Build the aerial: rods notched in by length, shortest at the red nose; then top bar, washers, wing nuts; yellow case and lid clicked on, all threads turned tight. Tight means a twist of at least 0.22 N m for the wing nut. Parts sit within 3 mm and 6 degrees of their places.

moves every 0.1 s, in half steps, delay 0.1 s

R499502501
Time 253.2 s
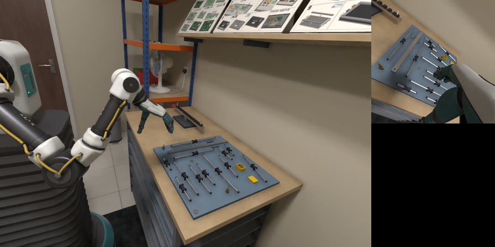C525 R476582401500600500593500536096t515488623i521606624m504606625r487607622l472604602e420592350

Rm500498500
Ri498500500m500481499r500489501l500498501
Ri496500500m500456485r500458494l502476507
Ri495500500m502446462r502437467l506446496
Rm502461457r503451448l507440468
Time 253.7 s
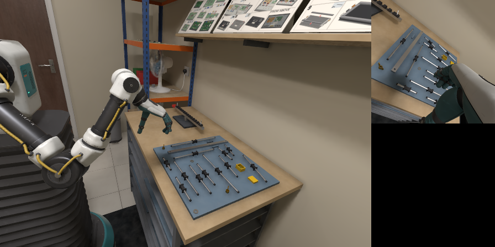C525 R476582401500600500593500536085t515488623i518605624m504570616r487575619l473587608e420592350

Ri498500500m502484471l505464455
Rl501490466
Rm500499494l500501485
Rm500500495r500500498l500501496
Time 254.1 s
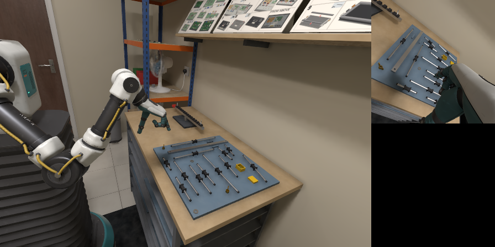C525 R476582401500600500593500536072t515488623i515605624m506544579r490539571l479538564e420592350

R497500503r500501496l500501497
R500496508504500498500r500501496
R504492520511502497500r500500498
R510486531520504496500r500500499
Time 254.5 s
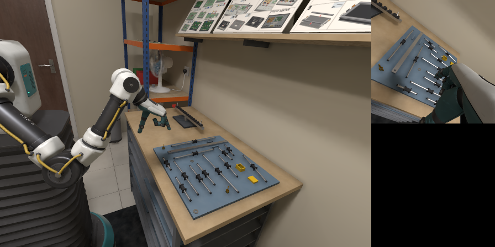C525 R476582402501600502593499536072t515488623i515606624m506544574r490540567l478539560e420592350

R511478543530506495500
R516468553539508496500
R515458563548510496500
R517444570557510498500
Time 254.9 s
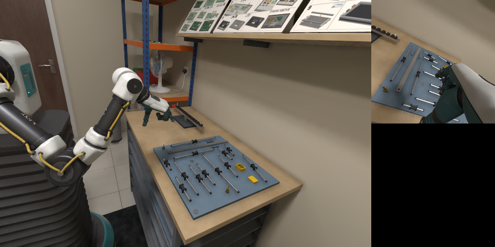C525 R479576412504597524595489530072t515488623i515606624m506544574r490540566l478539559e420592352

R514432576565510501500
R514420576572510505500
R508408573580508509500
R507394566585506514500
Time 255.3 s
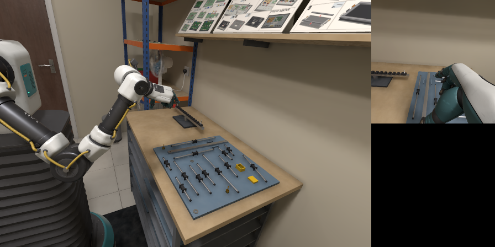C525 R483561428506576564597479516072t515488623i515606624m506544574r490540566l478539559e421592355

R505382556591506520500
R504376542594502525500
R502372527599498529500
R504372507599496532500
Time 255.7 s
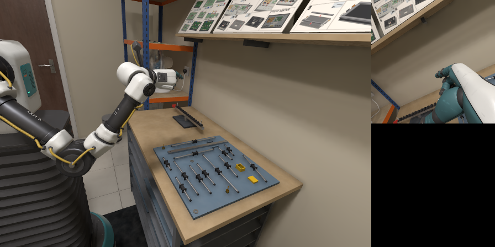C525 R484535440500524597599489502072t515488623i515606624m506544574r490540566l478539559e423591360

R507378490597492533500
R509384476596488535500
R513396463592486536500
R517410453588484535500
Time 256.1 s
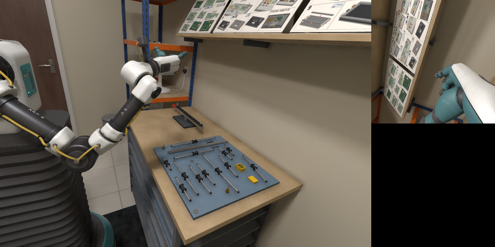C525 R486508436496458591599510508072t515488623i515606624m506544574r490540566l478539559e423590364

R519424447582484533500
R521440446575484529500
R518454448566484526500
R517468453557486521500
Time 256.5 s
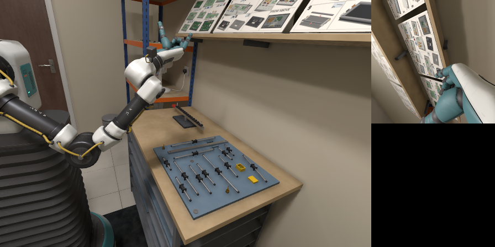C525 R490491424502417555594521528072t515488623i515606624m506544574r490540566l478539559e424589368

R516476460547488517500
R513484468537490513500
R511490477527492509500
R504498487516496507500
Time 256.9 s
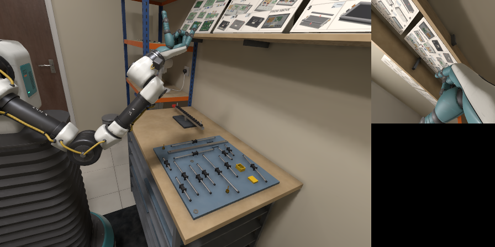C525 R494486415508404528588520543072t515488623i515606624m506544574r490540566l478539559e424588371

R500500497
R497500500
hold
hold
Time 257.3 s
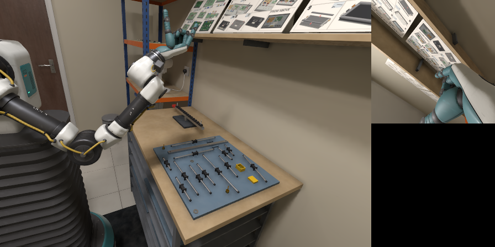C525 R495485413510403523587520545072t515488623i515606624m506544574r490540566l478539559e424588371

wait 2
R497502503
R496504504
hold
R496502502
hold
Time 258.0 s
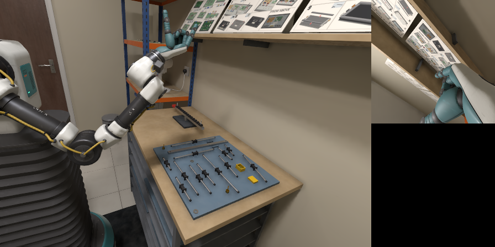C525 R494486414510403523587520545072t515488623i515606624m506544574r490540566l478539559e424589371

hold
hold
R499500501503500500500
R501498496507498501500
R504496487516496504500
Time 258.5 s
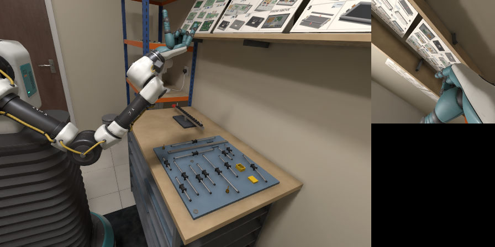C525 R494486413510403523587520545072t515488623i515606624m506544574r490540566l478539559e424589371

R508494480524494506500
R510494471533492509500
R514494464540490513500e503494508
R520498455549488515500e504494507
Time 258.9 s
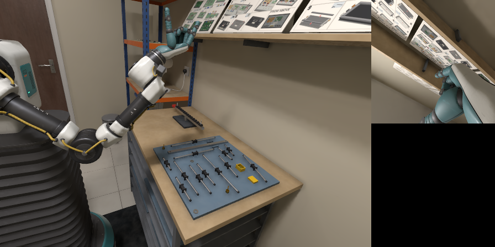C525 R496484409514401508585516551072t515488623i515606624m506544574r490540566l478539559e423588374

R524502448557486515500
R528510444564484516500
R530518438573482516500
R532528437578482516500
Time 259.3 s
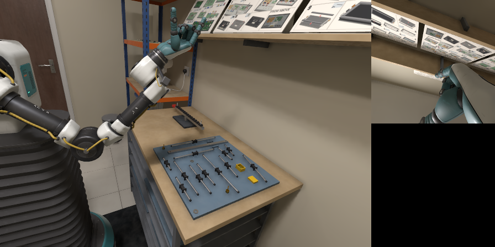C525 R502484397524407473578503563072t515488623i515606624m506544574r490540566l478539559e424587376

R532540437584482516500
R532552439587482515500
R532566445591484514500
R528578452594488511500
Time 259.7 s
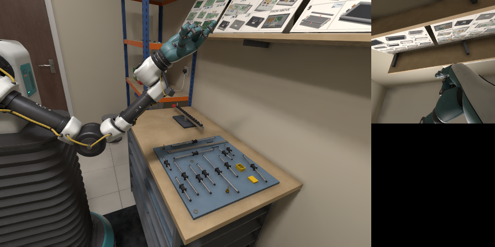C525 R509493382539438432571473565072t515488623i515606624m506544574r490540566l478539559e423586380

R524590462597490511500
R519598471596494508500
R514602483596500508500
R505606494594506508500
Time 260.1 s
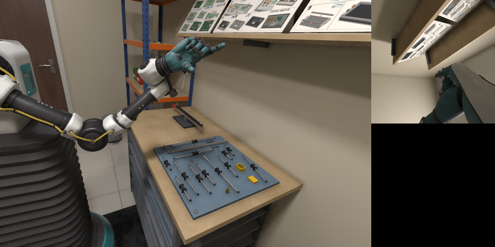C525 R515512372548494412569441541072t515488623i515606624m506544574r490540566l478539559e423584386

R499610504592510507500
R499620513592512510500
R499628521590514512500
R495630531585516517500
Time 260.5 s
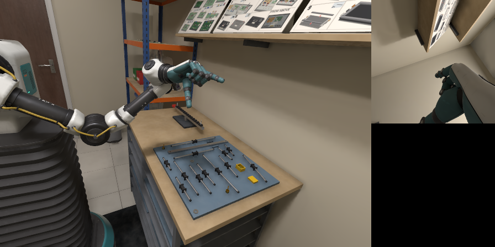C525 R516537372542551425573432495072t515488623i515606624m506544574r490540566l478539559e422582391

R486622539578520519500
R477608542570524522500
R472594542559524522500
R467582541552524521500
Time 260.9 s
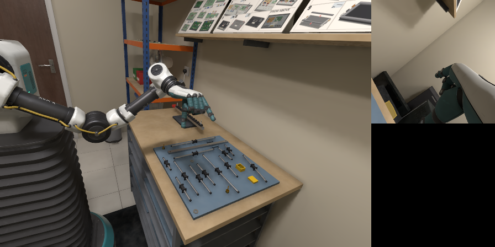C525 R513563380526588460576456452072t515488623i515606624m506544574r490540566l478539559e422580394

R467570538543524521500
R470556538536524520500
R476540535529520516500
R480528530522514512500
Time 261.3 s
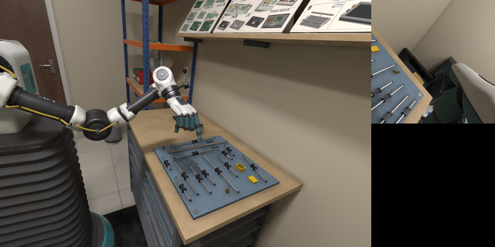C525 R507578389508599487569485430072t515488623i515606624m506544574r490540566l478539559e422579396

R485520525516510509500
R488512519510508507500
R493506510507506504500
R496502504
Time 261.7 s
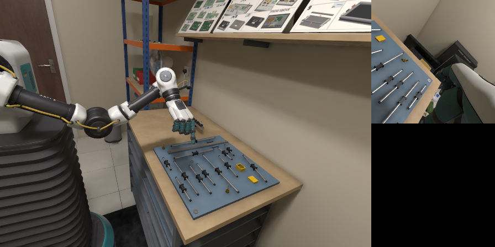C525 R504583395501600499564499423072t515488623i515606624m506544574r490540566l478539559e422578397

R497500500500500500500
R497500500
hold
hold
R497510500e503508500
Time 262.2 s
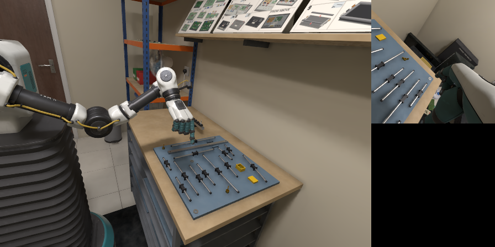C525 R503583395500600500563500422072t515488623i515606624m506544574r490540566l478539559e422577397

R497528500e503526500
R499546501e504544501
R499550501e506550503
R499540501500500500500e507548504
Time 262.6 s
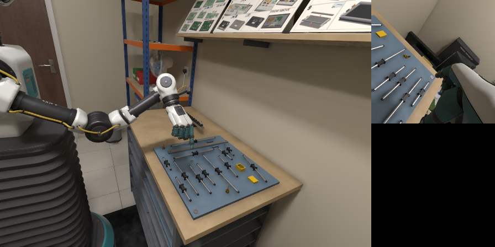C525 R504590395500600500563500422072t515488623i515606624m506544574r490540566l478539559e422582397

R497526500e507536504
hold
hold
hold
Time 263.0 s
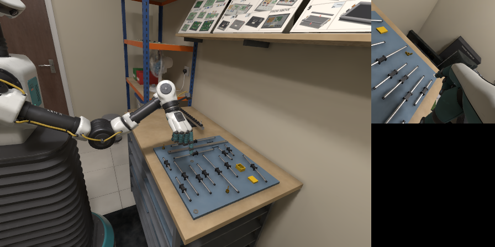C525 R504594395500600500563500422072t515488623i515606624m506544574r490540566l478539559e423590398

hold
hold
hold
B496503505
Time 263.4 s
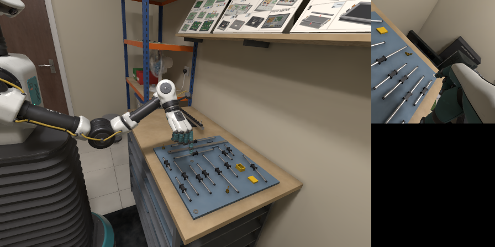C525 R504594395500600500563500422072t515488623i515606624m506544574r490540566l478539559e423590398

B485509516
B474515528
B469517533
B473515529
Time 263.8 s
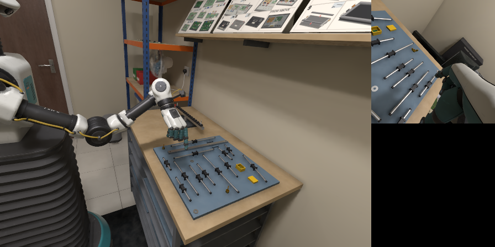C525 R496594405500600500567500426072t515488623i515606624m506544574r490540566l478539559e417590402

B485509516
hold
hold
R503504500
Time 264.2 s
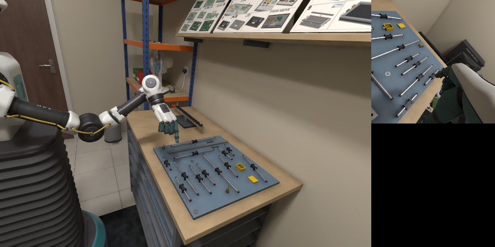C525 R489594412500600500570500429072t515488623i515606624m506544574r490540566l478539559e408590407

hold
hold
hold
hold
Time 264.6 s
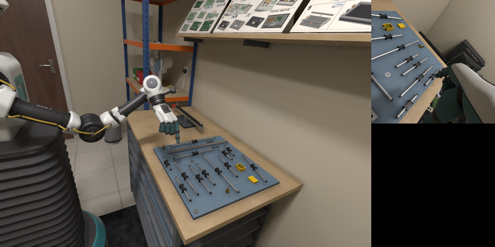C525 R489594412500600500570500429072t515488623i515606624m506544574r490540566l478539559e409590407

R497508500t500510502i500490502
R497514500t500512502i500489502
R497518500t500514501i500487501
R499518501t500510500i500489500
R497520500t500508499i500490499
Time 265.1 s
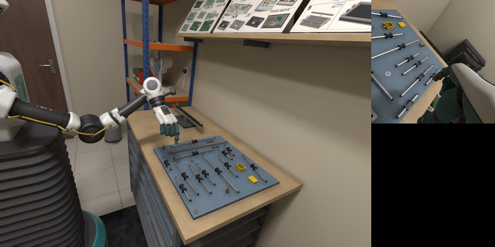C525 R489596412500600500570500429053t515500625i515593626m506544574r490540566l478539559e408591407

R497524500t500509499i500490499
R497530500t500510500i500490500
R499536501t500504500i500495500
R500538500t500503500i500496500
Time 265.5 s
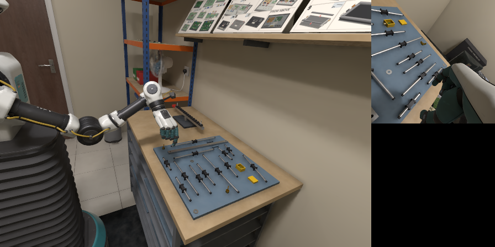C525 R489601412500600500570500429035t515512624i515579625m506544574r490540566l478539559e407593406

R499536499t500502500
R497536500t500503500
R497534500i500497500
R497536500t501510499i501490499m500500498r500501498l501500498
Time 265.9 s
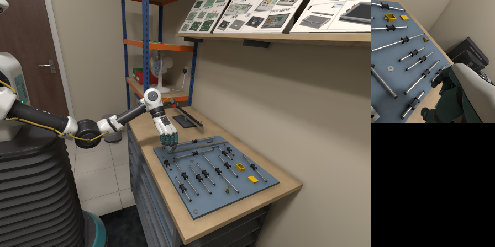C525 R489608412500600500570500429029t515515624i515576625m506544574r490540566l478539559e405596405

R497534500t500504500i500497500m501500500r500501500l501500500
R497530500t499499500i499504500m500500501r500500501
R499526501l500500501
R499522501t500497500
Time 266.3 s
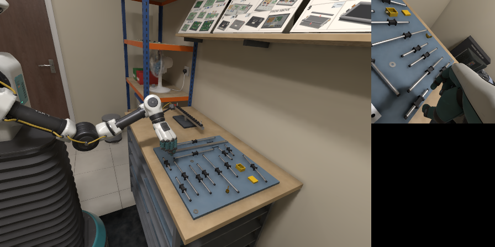C525 R489615412500600500570500429022t515520624i516572625m507543574r490540566l479539559e403599404

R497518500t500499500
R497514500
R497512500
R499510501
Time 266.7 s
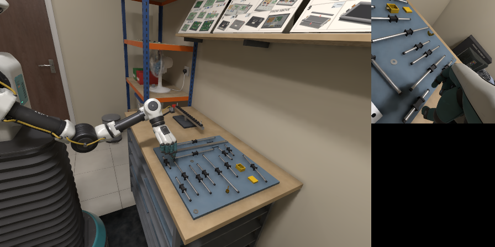C525 R489619412500600500570500429027t515518624i515576625m506544574r490540566l479539559e402600403

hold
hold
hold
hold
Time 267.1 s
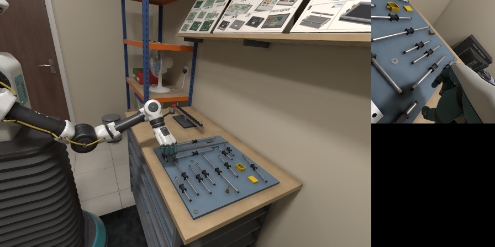C525 R489620412500600500570500429027t515518624i515576625m506544574r490540566l479539559e402600403

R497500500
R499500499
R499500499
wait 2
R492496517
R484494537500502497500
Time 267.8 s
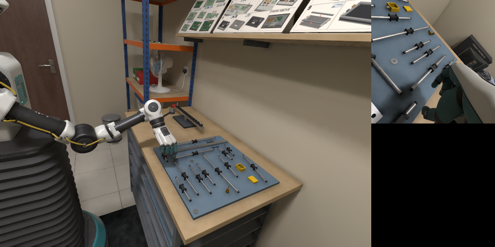C525 R489620412500600500570500429027t515518624i515576625m506544574r490540566l479539559e402600403

R477492560500504497500
R473494567500506500500
R478502556500506500500
R486512536
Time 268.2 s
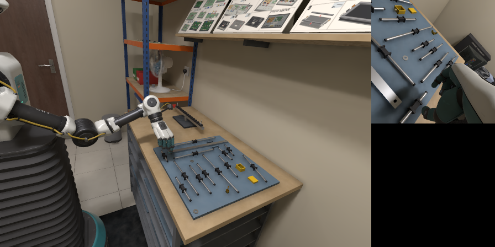C525 R485618424500600500568500426027t515518624i515576625m506544574r490540566l479539559e399597410

R492514517
hold
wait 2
R497502500500498500500
R497508500500494500500
